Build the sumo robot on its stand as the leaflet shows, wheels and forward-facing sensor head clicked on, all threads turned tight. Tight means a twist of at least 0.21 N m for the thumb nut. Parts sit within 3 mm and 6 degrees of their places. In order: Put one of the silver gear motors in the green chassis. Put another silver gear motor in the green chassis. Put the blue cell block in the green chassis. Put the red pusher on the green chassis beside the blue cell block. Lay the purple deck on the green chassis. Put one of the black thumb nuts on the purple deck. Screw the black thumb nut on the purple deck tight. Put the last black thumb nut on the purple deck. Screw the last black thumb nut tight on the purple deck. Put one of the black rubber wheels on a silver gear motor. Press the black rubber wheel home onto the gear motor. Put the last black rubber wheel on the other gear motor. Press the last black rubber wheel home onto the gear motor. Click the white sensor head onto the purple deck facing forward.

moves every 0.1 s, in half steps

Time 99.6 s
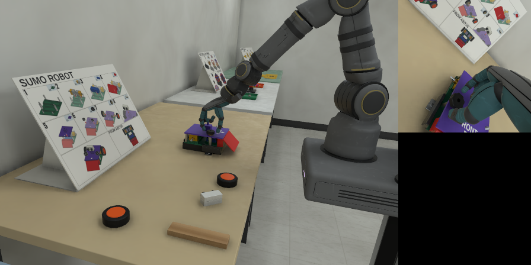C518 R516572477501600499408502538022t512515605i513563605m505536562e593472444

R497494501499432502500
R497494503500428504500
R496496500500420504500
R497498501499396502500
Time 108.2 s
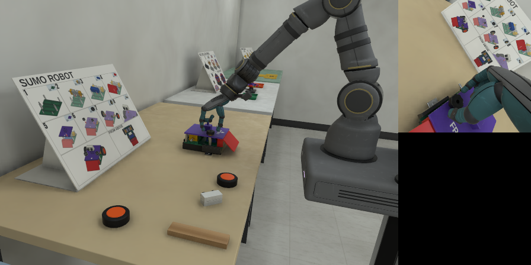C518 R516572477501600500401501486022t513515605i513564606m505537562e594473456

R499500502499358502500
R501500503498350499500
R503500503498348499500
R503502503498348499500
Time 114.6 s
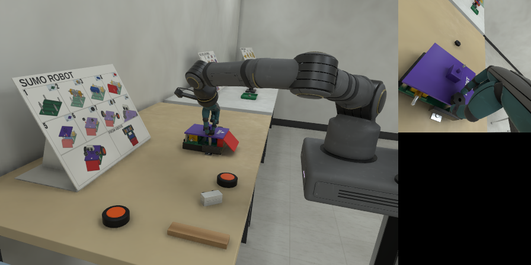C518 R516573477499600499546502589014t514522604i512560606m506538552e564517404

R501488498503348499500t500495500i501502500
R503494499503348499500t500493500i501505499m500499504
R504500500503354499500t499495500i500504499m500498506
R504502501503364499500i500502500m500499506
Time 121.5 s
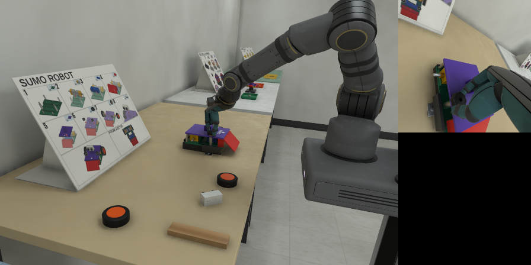C518 R517575477500600499465501594011t511522604i513554606m506538552e579494405

R493498495503644499500
R496498494503632499500
R498500495503610499500t513534483i506466481
R500500496501588498500
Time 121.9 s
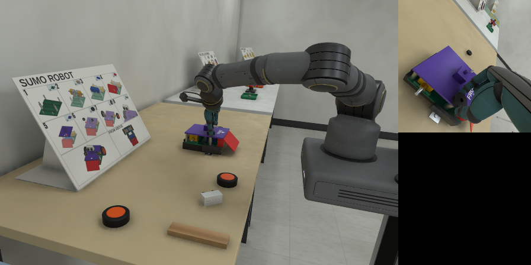C518 R516575477499600499532501595010t505524603i514554606m506538552e567513402

R500498496501566498500t518534484i506466481
R500498496499542497500
hold
Rt520534483
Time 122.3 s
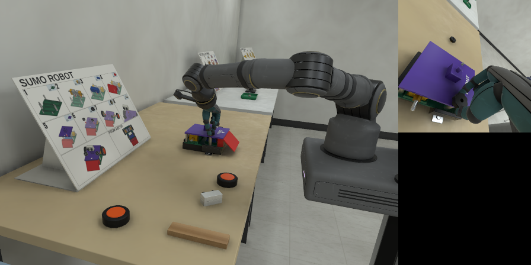C518 R516575478500600501563500578009t504524603i514554606m506538552e562517406

R498498493
hold
Rt518530487i505470485
Rt509513497i501486496
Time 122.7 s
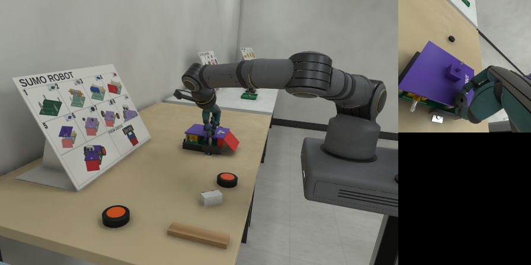C518 R516575478500600501564500577010t505524603i514554606m506538552e562517406

Rt499500500i501500500
Rt500499500i500501500
Rt500498500i499501500
Rt500497500i499500499
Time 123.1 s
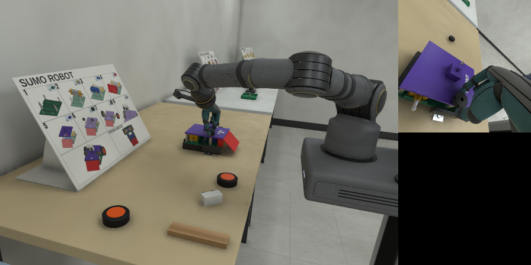C518 R516575477500600500564500577013t504523603i515558607m506538552e562517406

Rt501495500i500502499
Rt504492501i499506499m500499504
R501500498t506494501i498506499m500498506
Rt506496501i498505499m500498506
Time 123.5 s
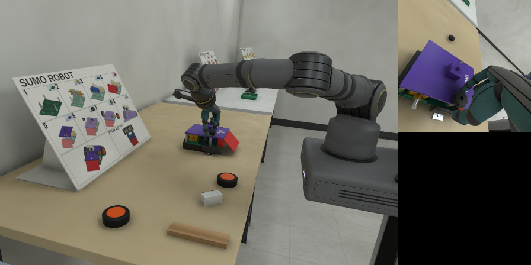C518 R516575477500600500564500577021t507516604i514564606m506536556e562517406

R499498502t505499501i499501500m500500505
R501478503500498500500t503500500i500499500m500501504
R500452504i500498500
R491432531504488506500e504478506
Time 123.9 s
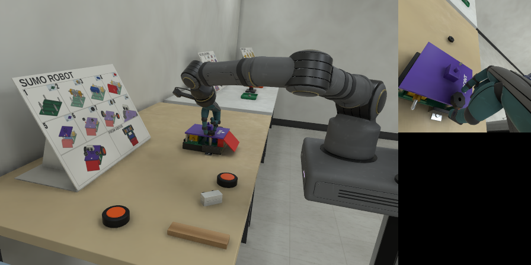C518 R516573477500600500564500577023t512515604i513565605m506536561e563516406

R480424567510478512500m499500501
R473434609517464517500
R472452639521450518500m500500501
R482472658522438516500
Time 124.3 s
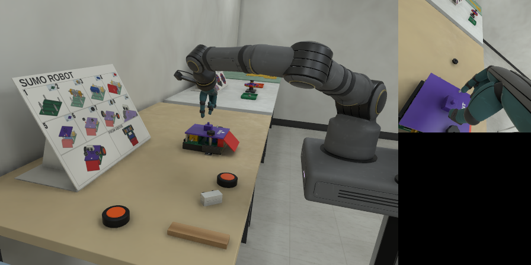C518 R512562488493600505553499585022t512515604i513564605m505536562e562511410

R497488665520430509500
R519502663515426501500
R539514655510426491500
R557524640503432486500
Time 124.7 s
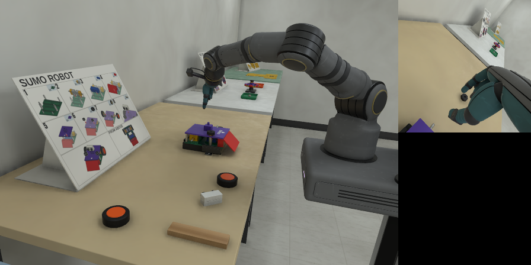C518 R513561517486599509512493599022t512515604i513564605m505537563e561502422

R570532624498440482500
R574542606494448481500
R571550590491458479500
R557556566491468484500
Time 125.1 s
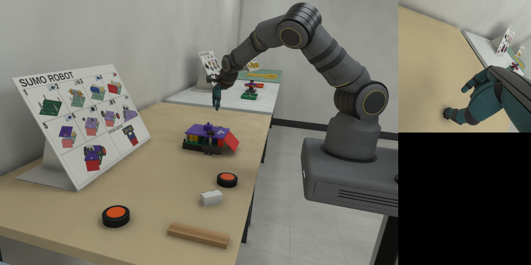C518 R524567536495600503481496598022t512515604i513564605m505537563e565491444

R538558542493478489500
R520546522
R509528510
hold
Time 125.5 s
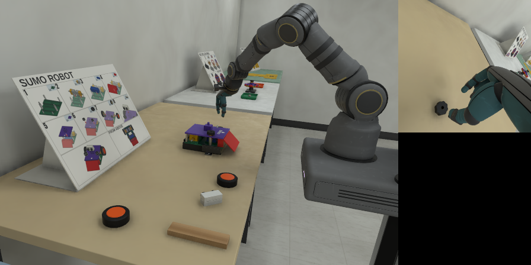C518 R529575541500600500471500596022t512515604i513564605m505537563e567490454

hold
hold
hold
R500524500t501499500i500501500
R500546500
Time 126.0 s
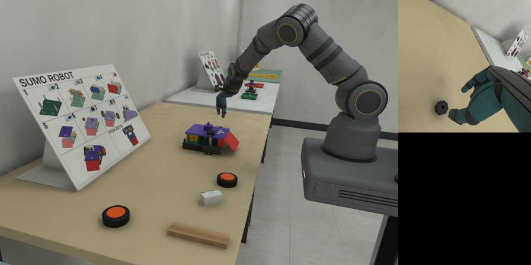C518 R529576541500600500471500596022t512515604i513564605m505537563e567490455

R501566498
R500568500
R500560500
R500548500
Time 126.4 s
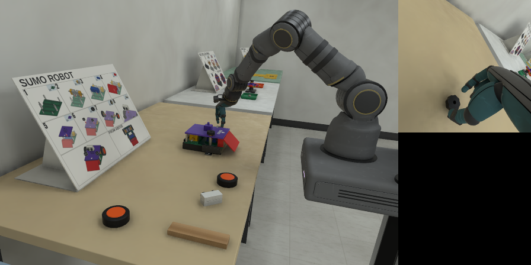C518 R529586541500600500471500596024t513514604i513565605m505537563e565494458

R500530500
hold
hold
R500500500
